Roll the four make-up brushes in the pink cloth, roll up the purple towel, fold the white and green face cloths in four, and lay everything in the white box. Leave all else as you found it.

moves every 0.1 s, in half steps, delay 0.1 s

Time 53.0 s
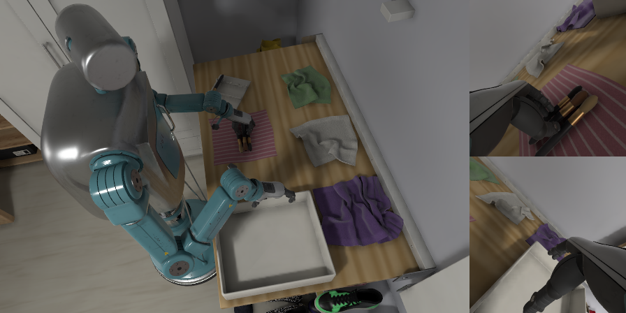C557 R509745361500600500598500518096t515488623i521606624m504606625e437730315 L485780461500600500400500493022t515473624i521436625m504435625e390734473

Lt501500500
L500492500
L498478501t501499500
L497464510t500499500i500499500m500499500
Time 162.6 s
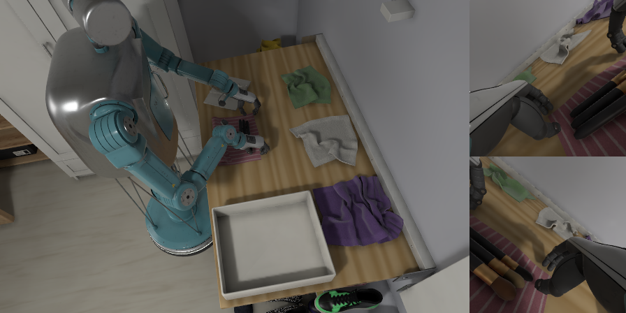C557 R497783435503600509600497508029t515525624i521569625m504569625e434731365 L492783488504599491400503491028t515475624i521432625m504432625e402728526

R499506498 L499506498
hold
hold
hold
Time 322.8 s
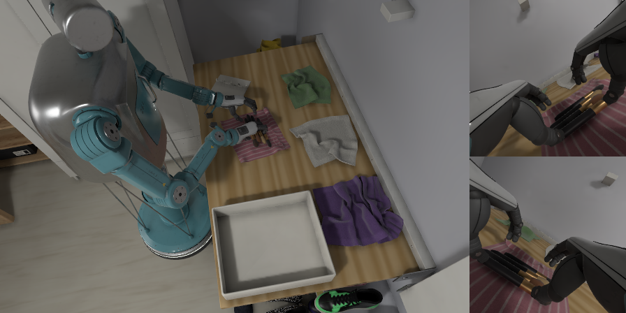C557 R498772452531589533588460525055t515511624i521582625m504582625e430728365 L490772479544589487411540479054t515488624i521419626m504419625e383731516

R507484489489502510500m500499500 L503486508505496515500
R516492486486502514500t500503500i500497500m500497500 L508490510504496518500t500496500i500503500m500503500
R528496484485502516500t500503500i500498500m500499500 L516494515506494521500t500496500m500501500
R536496481483502519500t501509500i500495500m500497500 L522496520506492523500t500491499i500505499m500503499
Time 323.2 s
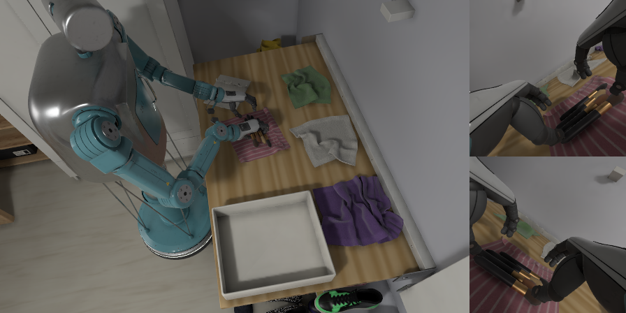C557 R500770450525594525591469527052t515513624i521580625m504580625e436725364 L490770481534594491408532477051t515486624i521420626m504420625e389730518

R545496477480502522500t500504500m500495500 L530496523506492528500t500496500i500504500m500505500
R551496477480502522500t500504500i500495500 L532496525504490530500i500502500m500502500
R546496481483500519500t500503500i500495500m500495500 L531496521503490527500t500493500i500506500m500504500
R534498483486500515500t500502500i500498500m500499500 L522498515503492520500t500498500i500504500m500503500
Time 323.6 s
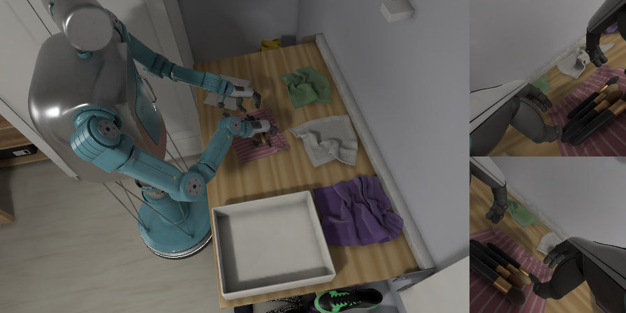C557 R509770445511599512595486529041t515519624i521575625m504576625e446718368 L496769486516599496405514472042t515481624i521424625m504424625e401727516

R518498491t500509499i500495499m500497499 L512498509t500495500i500504500
R508498497t499500500i500499500m500499500 Lt500501500i499500500
Rt500506499i500495499m500497499 L501502502500500500500i500499500m500501500
Rt500497501i500501501m500499501 L500500500i500499500
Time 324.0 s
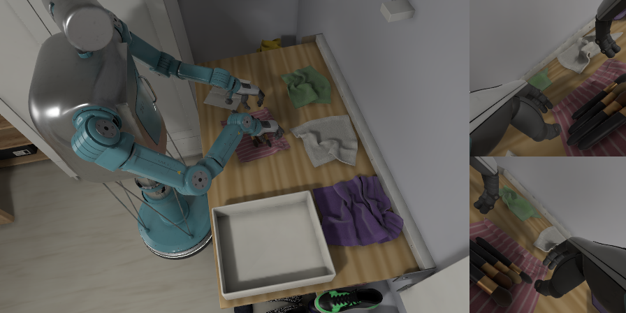C557 R512769443505600507595493530033t515524624i521571625m504573625e448716369 L497769488509600497405508470035t515477624i521428625m504427625e404726516

hold
B504500500
Ri500501500 B516500500
B529500500
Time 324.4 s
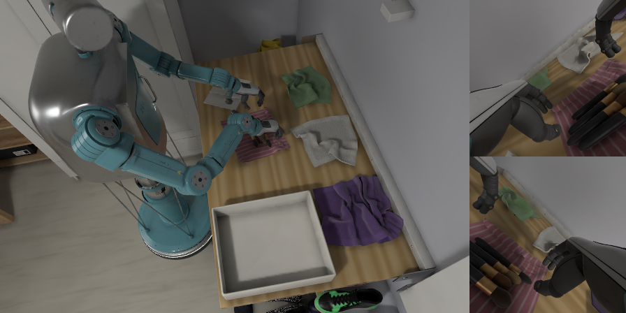C557 R513769443506600507595492530035t515522625i521572626m504572626e451716370 L498769488509600497405508470035t515478624i521428625m504427625e407726516

B535500500
B529500500
B514500500
R493494498500500500500 L493496498500500500500
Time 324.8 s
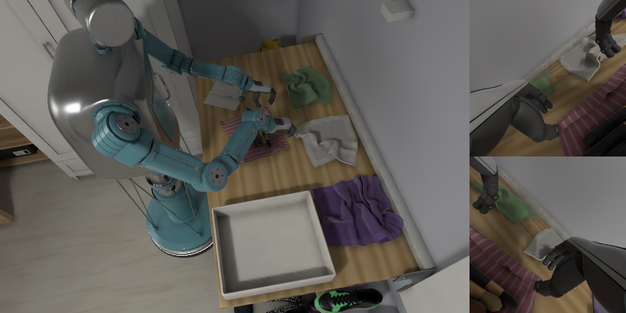C557 R527770446505600507595493530036t515522625i521572625m504572626e463716372 L513770490509600497405507470035t515478624i521428625m504427625e419726518

hold
R500500500 L500500500
hold
hold
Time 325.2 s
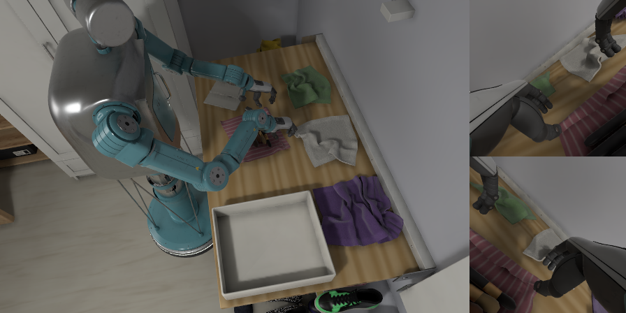C557 R526769445505600507595493530036t515522625i521572625m504572626e462716372 L511769490509600497405507470035t515478624i521428625m504427625e418726518

hold
R504510499499500504500 L501508502499500504500t500501500
R512520498498498507500t500501500i500499500m500499500 L505520507496500508500t500496500i500503500m500501500
R518528498495498510500 L508530510496502512500t500499500i500502500m500502500
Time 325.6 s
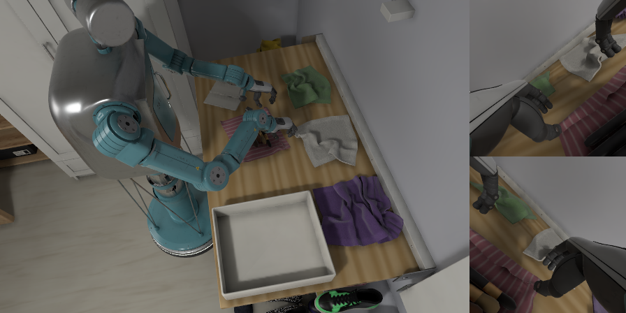C557 R527771445503600507595496530035t515522625i521572625m504572626e463716373 L511771491506600496405505470035t515478624i521428625m504428625e419725518

R516534498496498512500 L507536508496502512500t500496500i500503500
R511534500497498510500 L504534505497500510500t500490498i500507498m500504499
R506530498 L501532504t500499500i500502500m500501500
R502526499 L501526502t500503500i500498500
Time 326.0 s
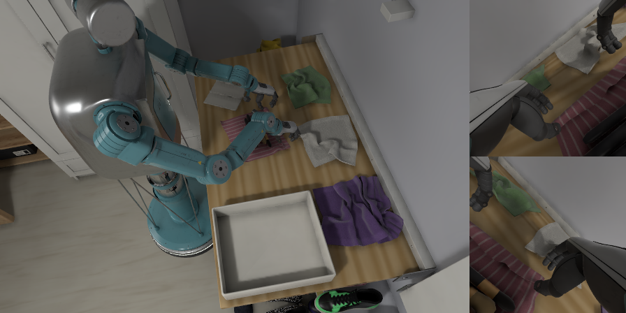C557 R529778445496600504595502531034t515523625i521571625m504571626e464714378 L512778492499600494405497470023t516471623i521434624m504431625e422725516

R499526498 L500524500t500506501i500496501
R500522500 L500520500
R500518500 L500518500
R501510502 L500512500
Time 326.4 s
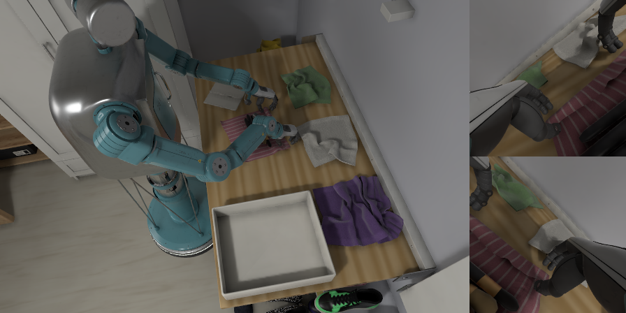C557 R529783445496600504595502531034t515523625i521571625m504571626e463715380 L512783492499600494405498470031t515476624i521430625m504430625e421725515

R500506500
L500502500
hold
hold
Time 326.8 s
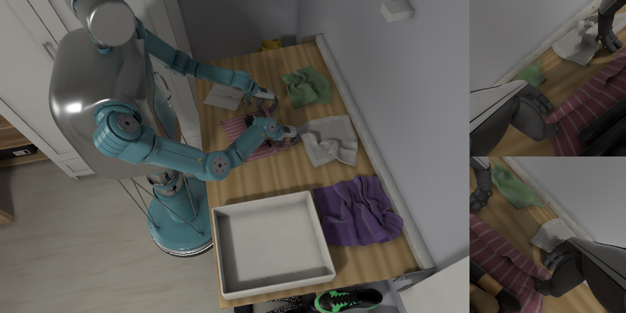C557 R529783445496600504595502531034t515523625i521571625m504571626e463715380 L512784492499600494405498470031t515477624i521430625m504430625e421725515

hold
R500502500 L500502500
R500504500t500502500m500499500 Lt500498500i500501500m500501500
R503504501i500498500m500498500 L500502500t500496500i500502500
Rt500503500i500497500m500496500 L503502501t500492499i500505499m500502500
R503502501t500504499m500499499 L505502502t501486497i500509498m500505499
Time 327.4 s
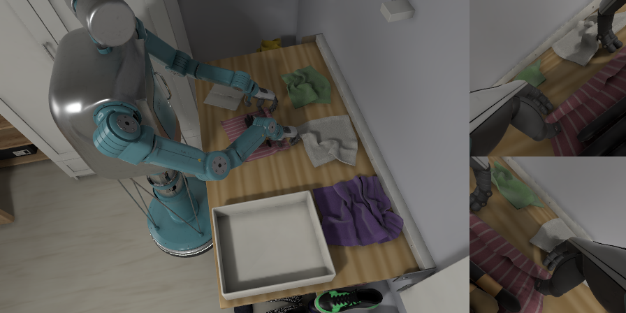C557 R529784445497600504595502531031t515524625i521570625m504570625e463715381 L512784492500600494405498470028t515474624i521431625m504431625e422725515

R503502501t500509498i500495499m500497499 L505500502t501487497i500509498m500505499
R505502502t501515497i500491498m500495499 L505500502t501487496i500509498m500505499
R505500502t501513497 L505500502t501490497i499508498m500505499
R505500502t501513496i500492498m500495499 L505500502501500497500t500492498m500505499
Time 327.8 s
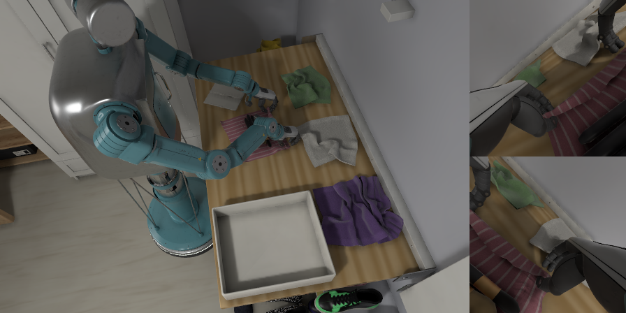C557 R530784445497600504595502531014t516535623i521563624m504565624e464714382 L513784492499600494405498470005t517459621i521442623m504437624e422725515

R504500501502500499500t500507498m500496499 L504500501i500504499m500505499
R504500501501500497500t500507498i500494499m500496499 L504500501t500494498i500505499
R504500501t500506498i499495499m500496499 Lt500493498i500506499m500503500
Rt500507497i499494498m500496499 L504500501499500498500i500507498m500503500
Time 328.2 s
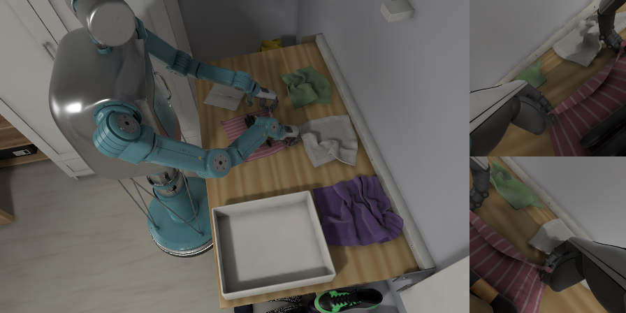C557 R531784445497600505595501531001t516543621i521557623m504561623e464714382 L514784493501600495405499470000t517457621i521443623m504441623e423725514

R503500501501500497500t501507497m500496499 L503500501501500497500t500492497i500508497m500503499
Rt501507498i500494498 L503500501501500497500t500491497m500504499
R502500499501500497500t501507498 L502500499501500497500i499509497
R502500499501500497500i500493498m500499500 L502500499501500496500
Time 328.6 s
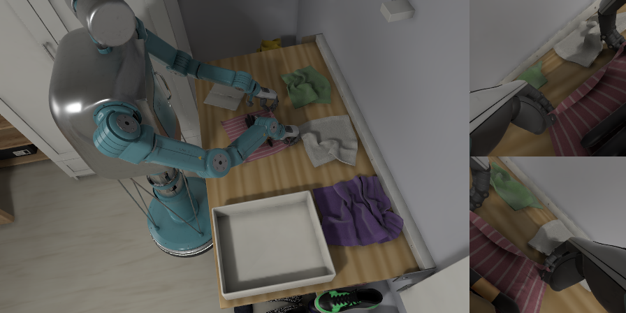C557 R532784446499600505595499531000t516544620i521557623m504557622e464714382 L515784493502600495405501470000t517457621i521443624m504444623e423725514

R503502501501500497500t501508497m500498500 Lt500490496
Ri500492497 L501500502i500510497m500503499
R500500500499500498500
Rt501509497i499492497
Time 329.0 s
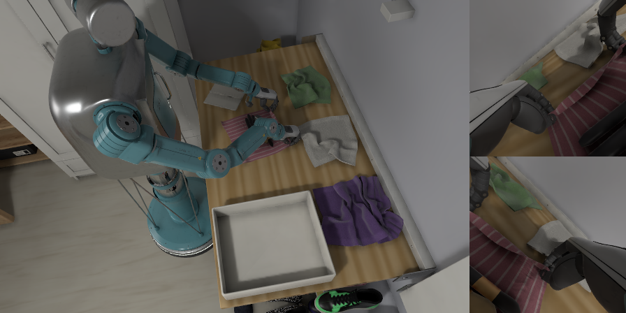C557 R532784446500600506595498531000t516545621i521557624m504555622e463715382 L515784493504600495405502470000t516457622i521444624m504445623e422725514

Lt501489496i499510496
Ri499491497m500499500 Lm500503499
Rm501498500
hold
Rt501509496i500490497 Lt501488496i499511496
Rt501510496m500498499
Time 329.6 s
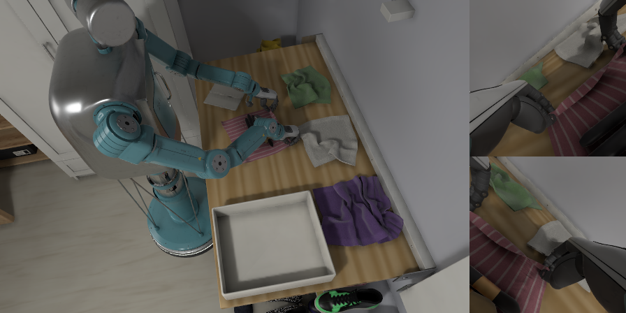C557 R532784446501600506595497531000t516545621i521556624m505555623e463715382 L515784493504600495405502470000t516457622i521443625m504445624e422725514

hold
Rm500497499 Lt501488495m501504499
Ri499490496
R500498500 L500498500i500512496
R500494500500502500500 L500492500i500513495m500504498
R500488500 L497488499501502497500t501487495
R496482499500504500500 L497482499
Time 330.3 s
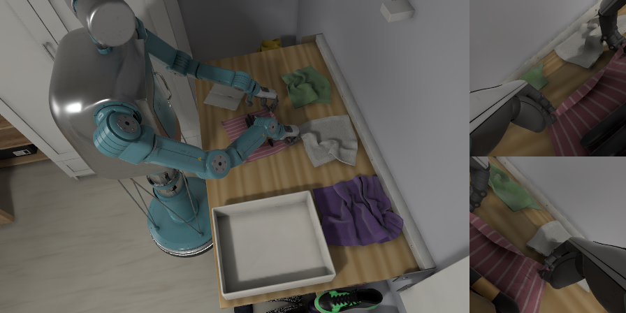C557 R532783446501600506595497531000t516545622i521556624m505554623e463715381 L515782493504600496404503471000t517457622i522444625m504445624e422725515

R494478500 L495480498
R494478500500502500500 L495480498500502500500m500505498
R495478498500502500500 L493482498
R492480496 L493482498
